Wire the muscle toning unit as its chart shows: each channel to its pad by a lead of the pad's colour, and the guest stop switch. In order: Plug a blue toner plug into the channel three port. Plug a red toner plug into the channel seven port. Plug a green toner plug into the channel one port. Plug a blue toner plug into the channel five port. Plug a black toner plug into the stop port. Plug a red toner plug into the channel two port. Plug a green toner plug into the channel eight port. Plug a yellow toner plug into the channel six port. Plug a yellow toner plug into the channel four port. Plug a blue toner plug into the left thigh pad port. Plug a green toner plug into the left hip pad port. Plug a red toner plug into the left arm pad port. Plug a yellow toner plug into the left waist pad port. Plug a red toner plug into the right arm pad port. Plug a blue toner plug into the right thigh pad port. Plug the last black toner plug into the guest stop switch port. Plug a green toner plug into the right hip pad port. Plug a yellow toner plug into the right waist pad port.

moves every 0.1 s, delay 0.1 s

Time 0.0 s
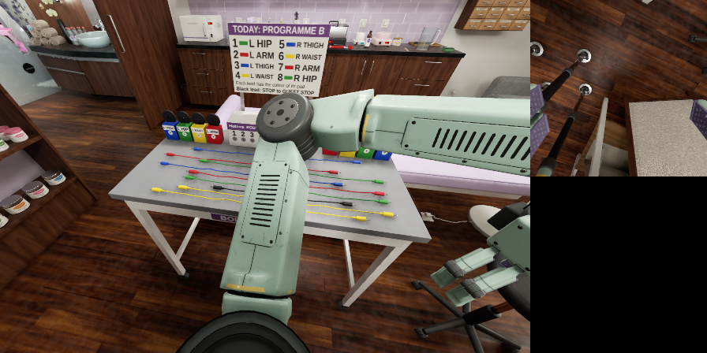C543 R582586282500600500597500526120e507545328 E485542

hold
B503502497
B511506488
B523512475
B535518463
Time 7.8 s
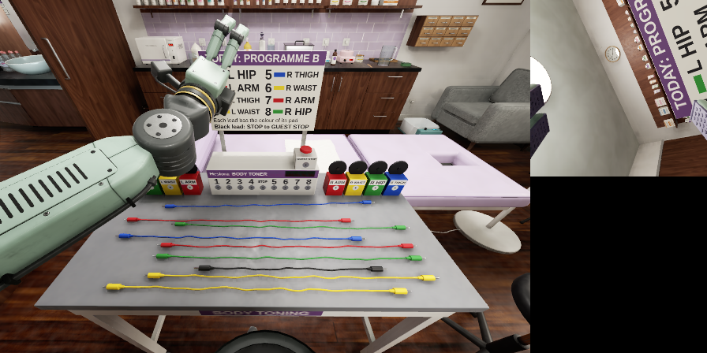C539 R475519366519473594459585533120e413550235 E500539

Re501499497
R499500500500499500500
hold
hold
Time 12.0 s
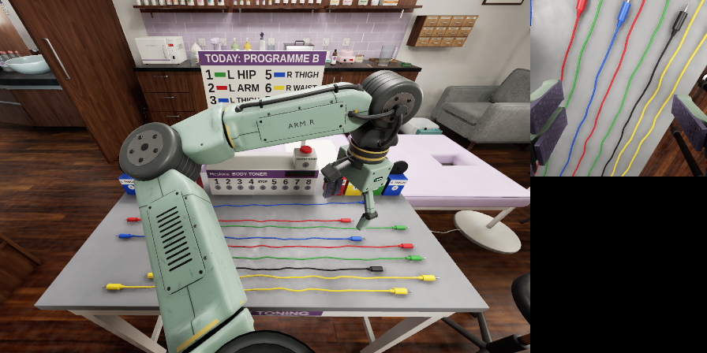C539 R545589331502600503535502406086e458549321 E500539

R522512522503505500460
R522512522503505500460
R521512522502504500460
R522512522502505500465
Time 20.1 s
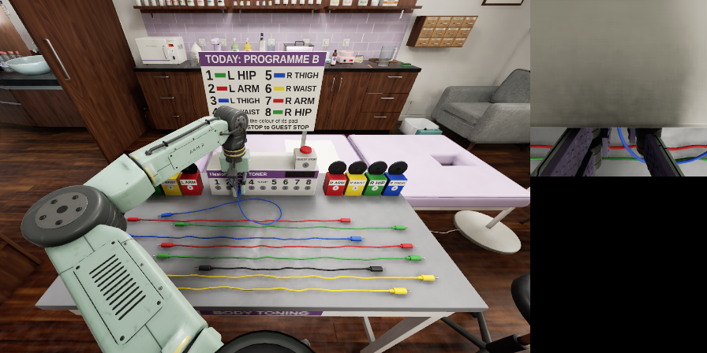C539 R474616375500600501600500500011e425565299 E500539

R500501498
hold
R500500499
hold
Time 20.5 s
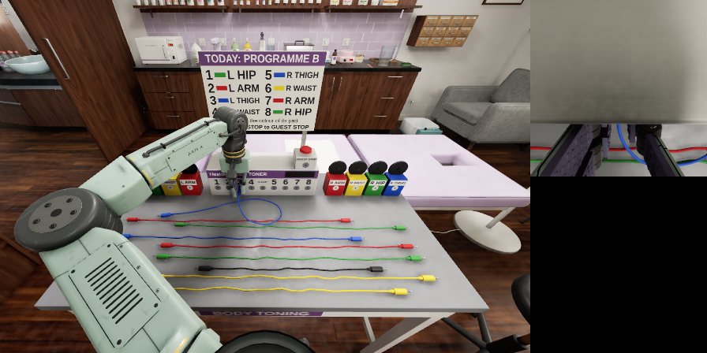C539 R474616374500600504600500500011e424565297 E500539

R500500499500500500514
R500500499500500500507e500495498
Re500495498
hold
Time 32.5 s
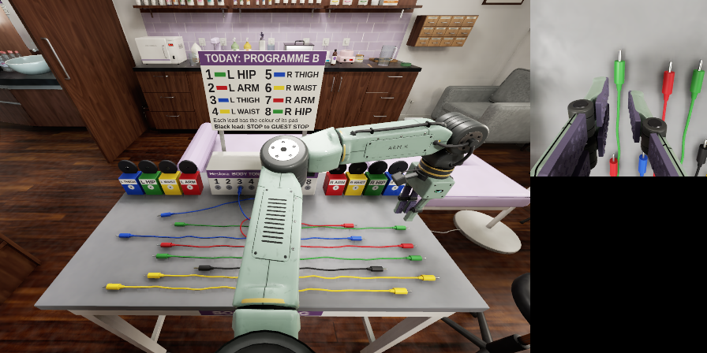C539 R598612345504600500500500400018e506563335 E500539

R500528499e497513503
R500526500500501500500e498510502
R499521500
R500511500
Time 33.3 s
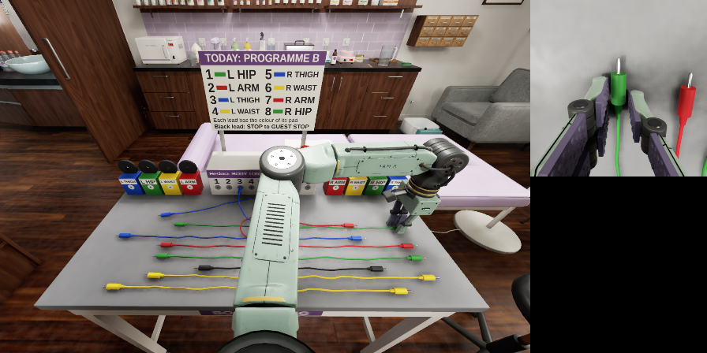C539 R597625344503600500499500400018e505569336 E500539

hold
hold
hold
hold
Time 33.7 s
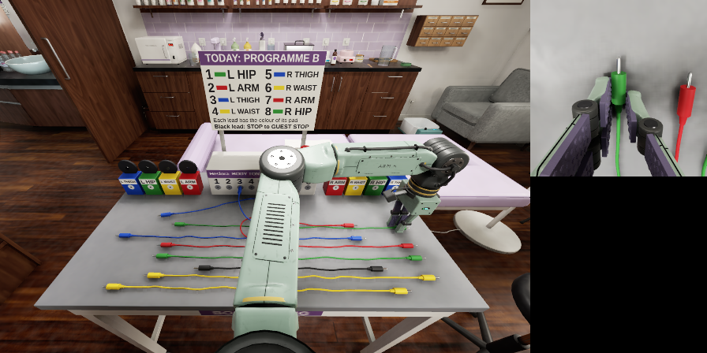C539 R597624344503600500499500400012e505568336 E500539

hold
hold
hold
R499490501500499500500
R497478502500496500500
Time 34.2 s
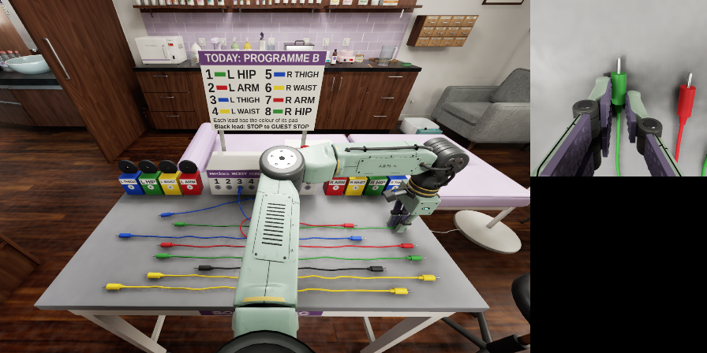C539 R597624344503600500499500400012e505568336 E500539

R490466507500489500500e492481497
R482460513500481500500e486476496
R470458522500476500500e477477496
R460463527500475500500e469479495
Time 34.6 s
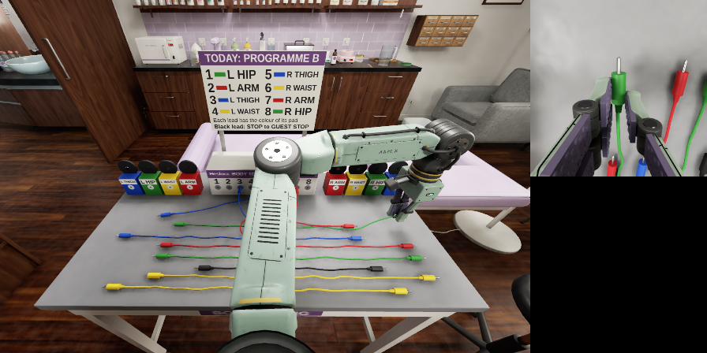C539 R592610348504600501519500402012e499559334 E500539

R450472526499475500500e460483494
R443479521500474500500e452487492
R436488515500474501500e446490489
R436495509499475501500e446494486
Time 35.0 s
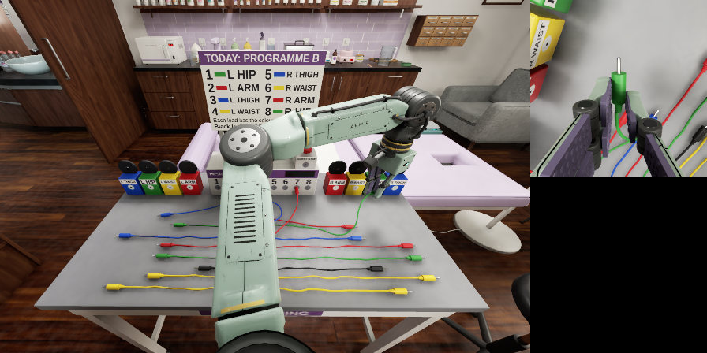C539 R570598358504600503554500416012e479553331 E500539

R434500504499474501500e445497483
R434503501499474501500e445499479
R434504500499475501500e447499475
R433505500499474501500e448500471
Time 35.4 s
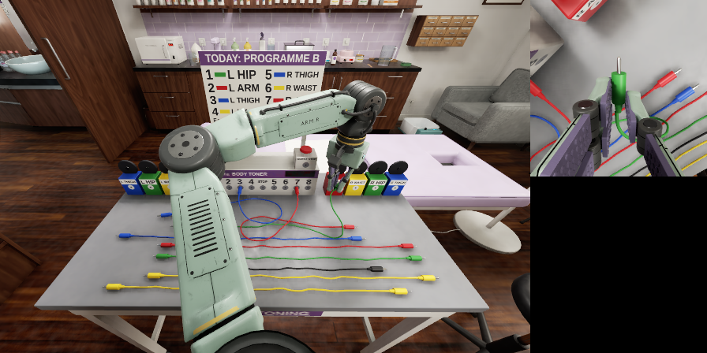C539 R542598360502600503581500441012e456553322 E500539

R433505500499474500500e451501468
R435506499499475500500e455501466
R433506499499474500500e458502464
R435505499499475501500e463502464
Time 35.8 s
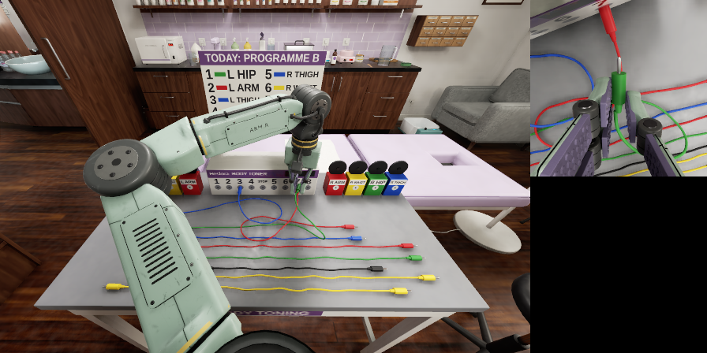C539 R514600359501600503597499476012e436553307 E500539

R435505500499481501500e466505463
R435505500500488501500e470507464
R433506501e472510464
R435507501e476512467
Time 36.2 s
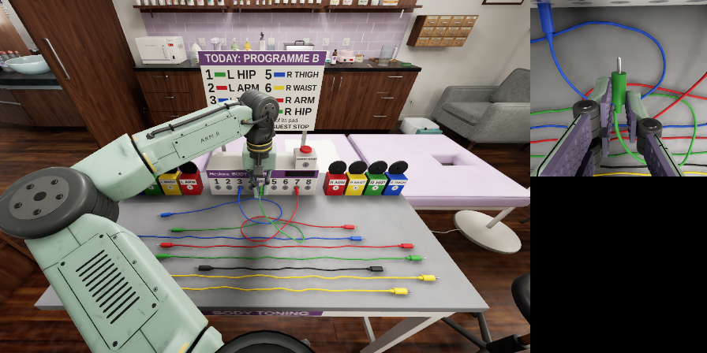C539 R486603359500600503600500500012e423556291 E500539

R435511504e480513471
R439515509e485514478
R454521515e492514491
R469525519
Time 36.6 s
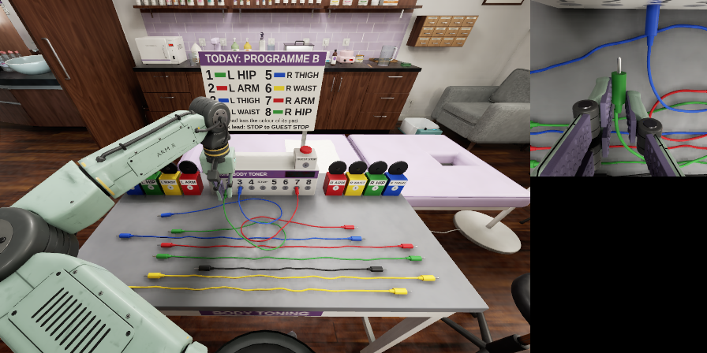C539 R463607361501600503600499500012e417561282 E500539

R485522517
R495516514
R501508508
R501503503
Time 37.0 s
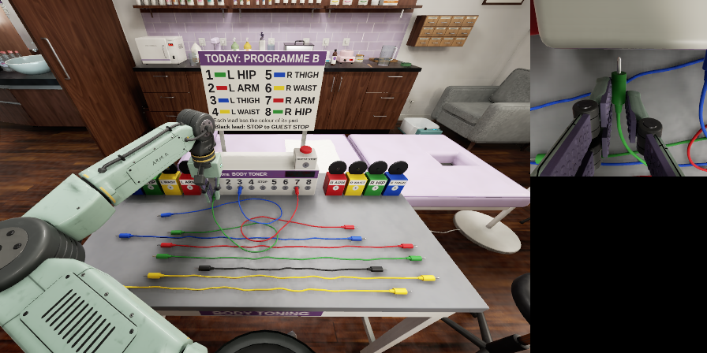C539 R454616368500600503600500500012e417567285 E500539

hold
hold
hold
hold
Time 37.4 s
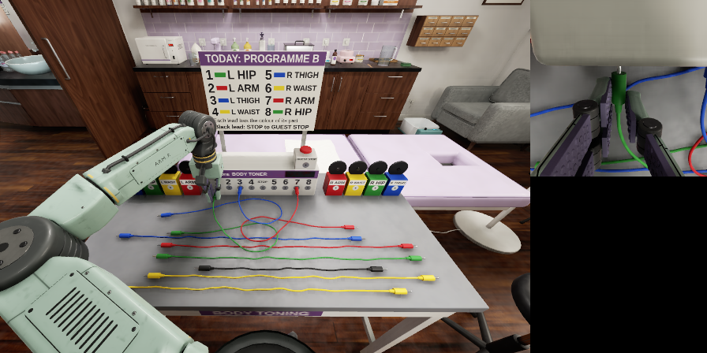C539 R454616368500600503600500500012e416567285 E500539

hold
hold
hold
hold
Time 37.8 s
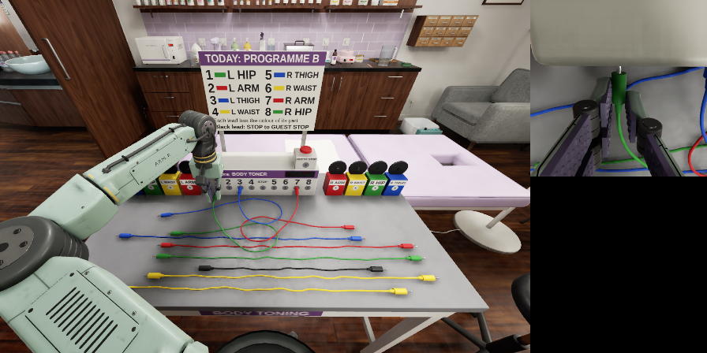C539 R454616368500600503600500500012e417567285 E500539

R500500504
R501499508
R501500510
R500500511
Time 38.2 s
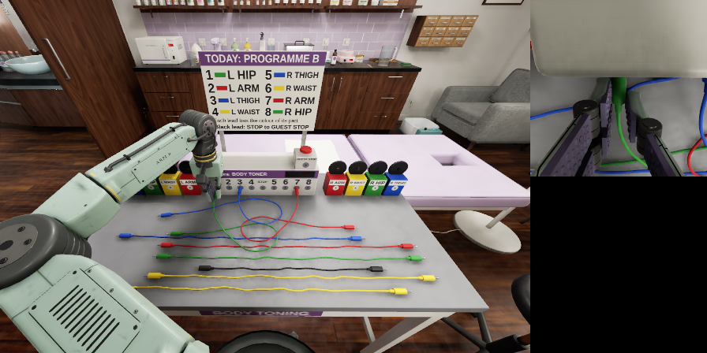C539 R454616370500600503600500500012e417567286 E500539

R500500514
R500500517
R500500513e505496507
Re502497502
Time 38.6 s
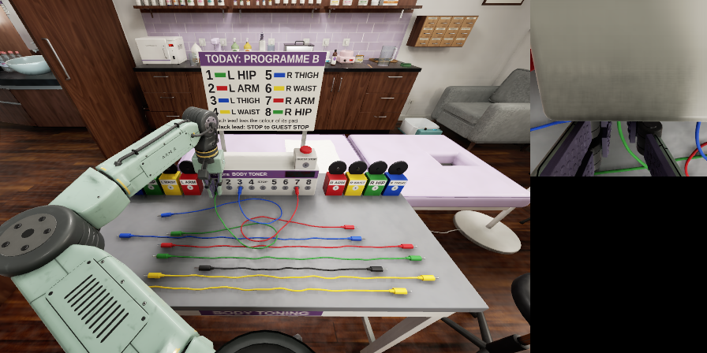C539 R454616374500600501600500500012e420567291 E500539

hold
hold
R500500502
R500500499
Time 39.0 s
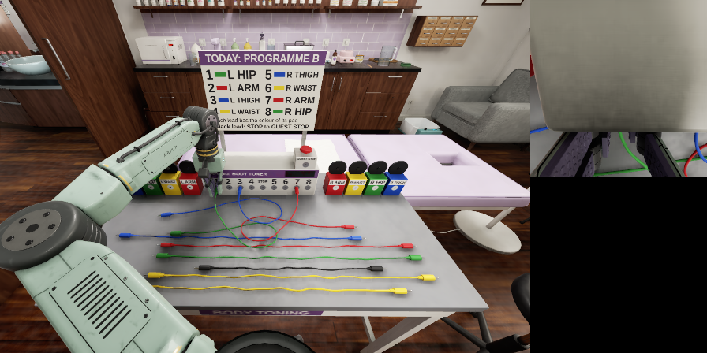C539 R454616375500600501600500500012e420566292 E500539

R500500498
hold
hold
R500499499500500500515
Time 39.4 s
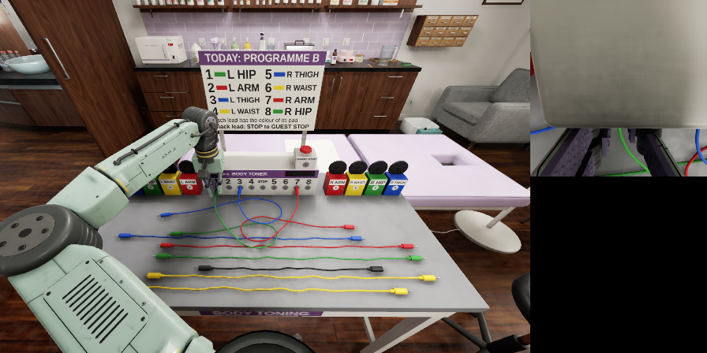C539 R454616374500600503600500500012e419567290 E500539

R500499499500500500506
hold
hold
R499495497
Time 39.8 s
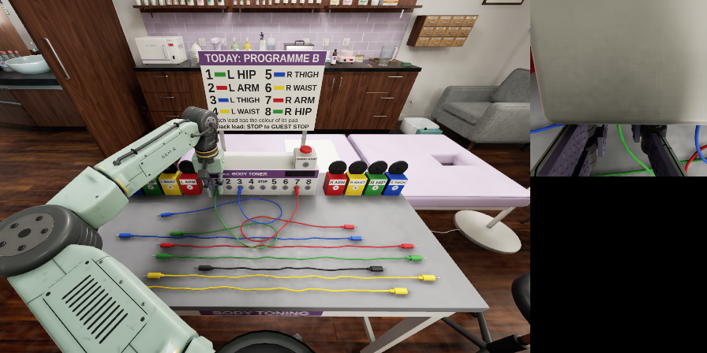C539 R454616374500600503600500500018e419567290 E500539

R498486492
R490479484500494500500
R476478476500483500500e490486473
R462484470500473499500e486488462
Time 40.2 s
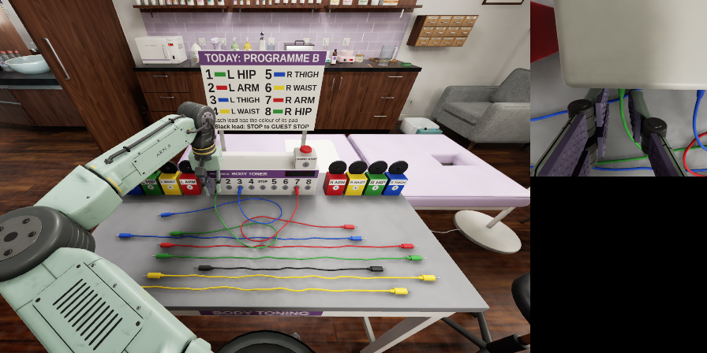C539 R451610369499600503600500507018e417563283 E500539

R450491466500465499500e485491455
R445499466499462500500e487496456
R443503468499461500500e490498458
R441505468500460500500e492499460
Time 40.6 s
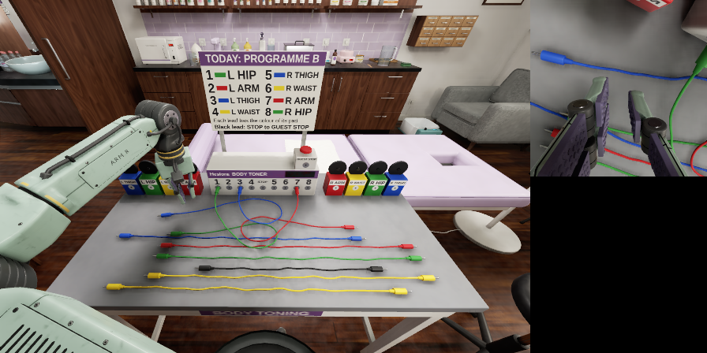C539 R430607355498600503584500554018e411561264 E500539

R442505468500461500500e495498463
R445505470499461500500
R451504473499461500500
R460504478500464501500
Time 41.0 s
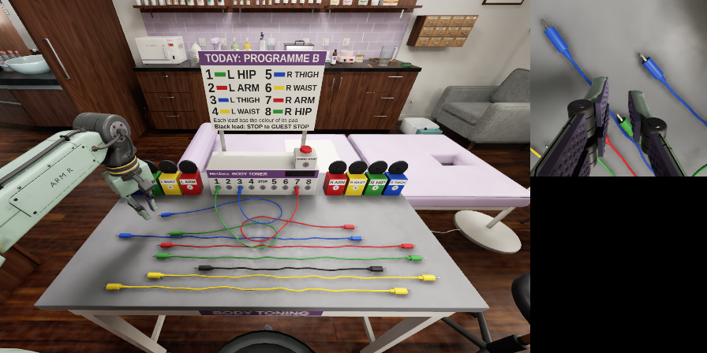C539 R409609344498600502547499588018e410560253 E500539

R470503483500468501500e500497487
R480502489500477501500e501494492
R492500496500490501500
hold
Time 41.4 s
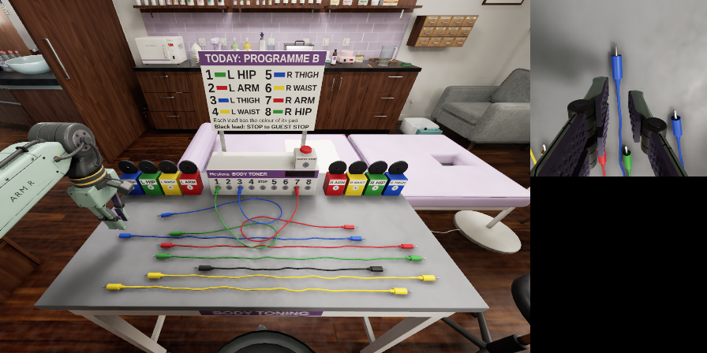C539 R396610336497600500501500600018e410559246 E500539

hold
hold
R500510501
R499520501
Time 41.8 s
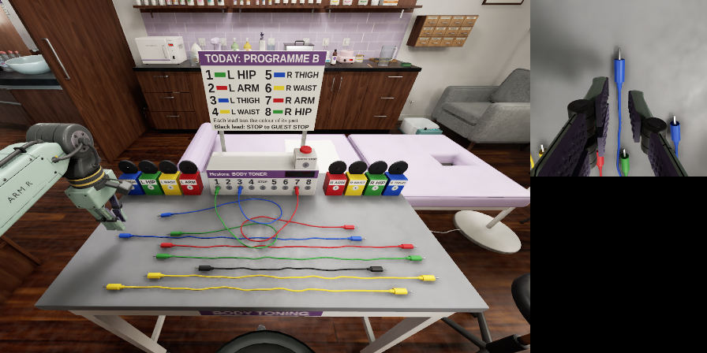C539 R396610336496600500501500600018e410559246 E500539

R499528501
R500528500499500500500
R500524500
R500516500500500500500e499505500
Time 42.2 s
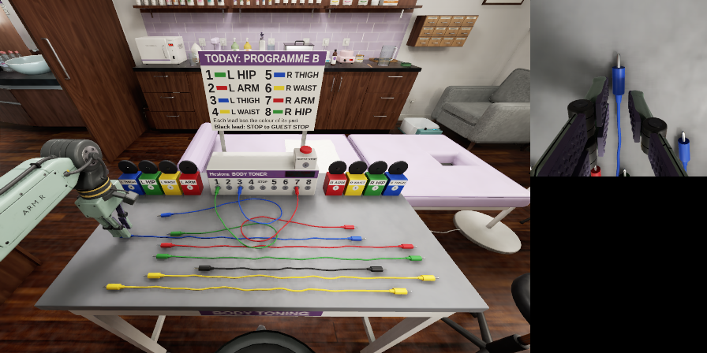C539 R395622336497600499501501600018e408566247 E500539

R500509500
hold
hold
R500499500500500500482
hold
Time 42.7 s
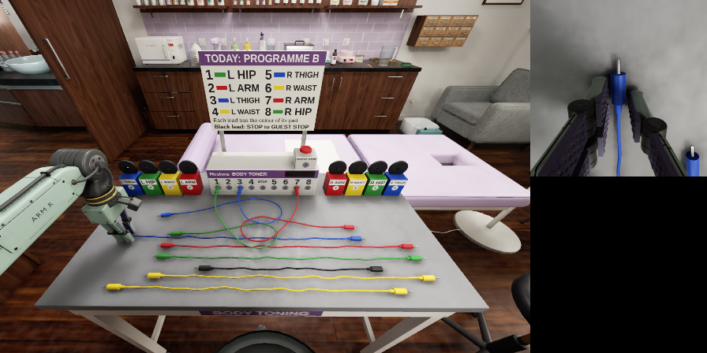C539 R395625336496600500501500600018e408566247 E500539

R500500500
hold
hold
hold
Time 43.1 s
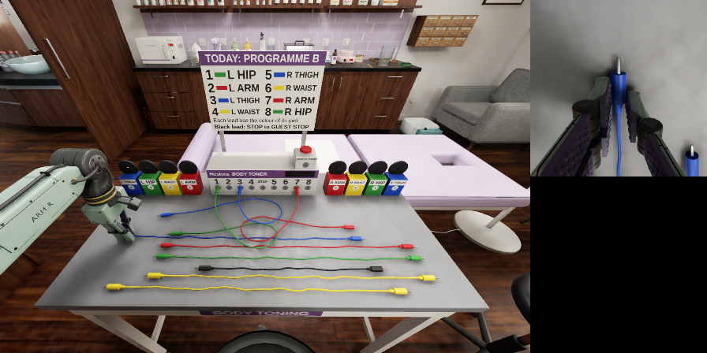C539 R395625336496600500501500600012e408566247 E500539

hold
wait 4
R500501499
hold
hold
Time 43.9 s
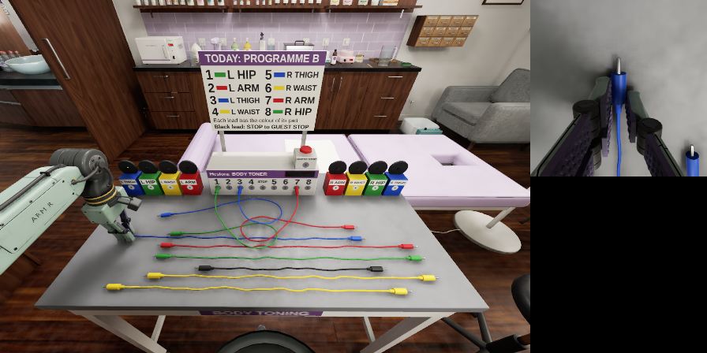C539 R395625336496600500501500600012e408566246 E500539

hold
R500490501500502500500
R502478502500505500500
R507466509500513500500
R513460517500522500500e505481516
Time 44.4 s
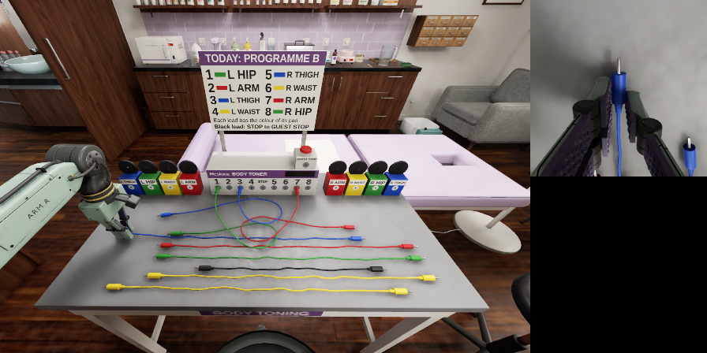C539 R396619337496600500507500600012e409564248 E500539

R523459528500528500500
R532463535500529500500
R543472535500529500500
R552480529500529500500e508491531
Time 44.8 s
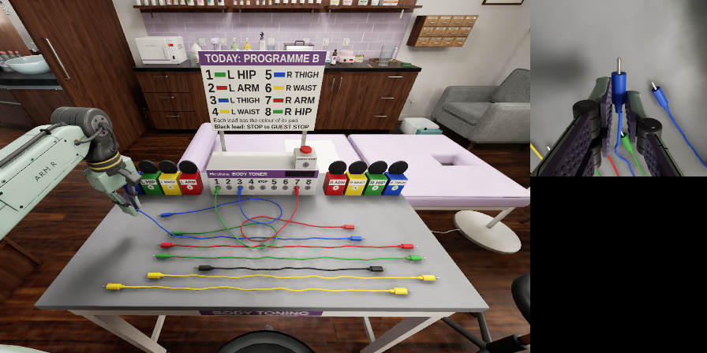C539 R407602349497600501545500589012e411557261 E500539

R560488521500530500500e507493524
R563495514500530499500e506497520
R566501508500530499500e504502518
R564505503500528499500e504504518
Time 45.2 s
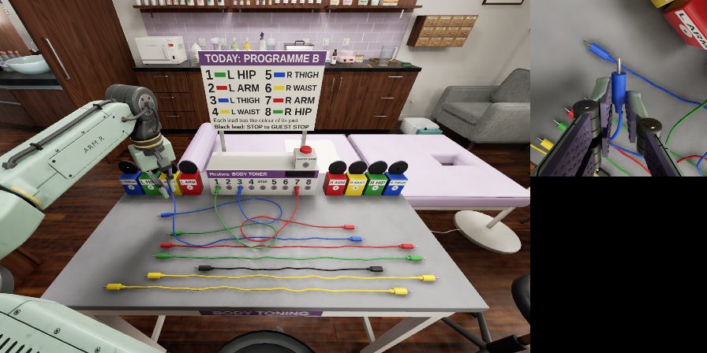C539 R432598357498600502579501562012e414555270 E500539

R564506501500529499500e505504520
R565507501499530499500e507505525
R564506501499528499500e510504529
R565507501500526499500e513503531
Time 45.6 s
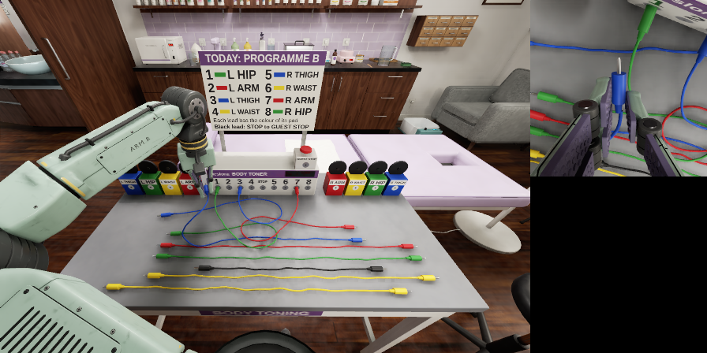C539 R456600358499600503596501528012e416557277 E500539

R565507502500518499500e517501534
R565508503500510499500e520500536
R562512506e524498537
R557517510e527500538
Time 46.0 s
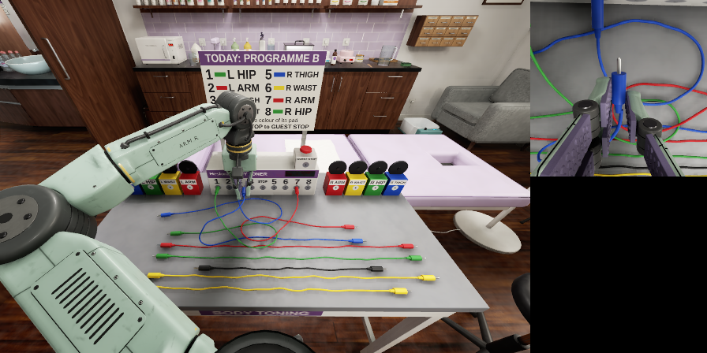C539 R487604359500600502600500500012e426556296 E500539

R544522515
R529525519
R515522517
R505516514501500500500
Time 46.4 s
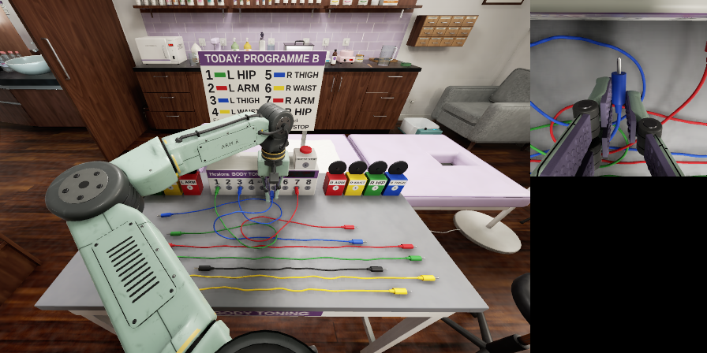C539 R504613366500600502600500500012e434560308 E500539

R500508508
hold
R499500500
hold
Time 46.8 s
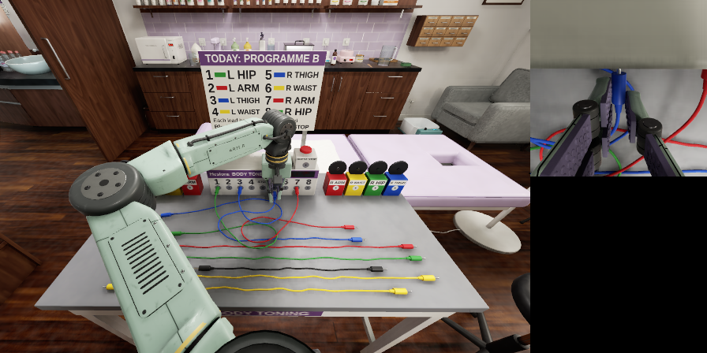C539 R504616368500600503600500500012e435561309 E500539

hold
hold
hold
R499500504
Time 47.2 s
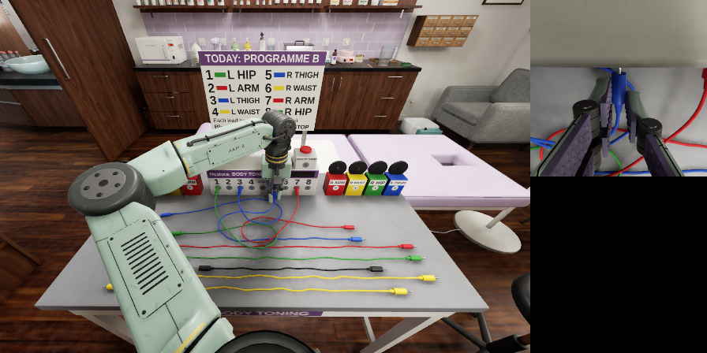C539 R504616368500600503600500500012e435561309 E500539

R499500508
R500500510
R500500511
R500500514e507498506
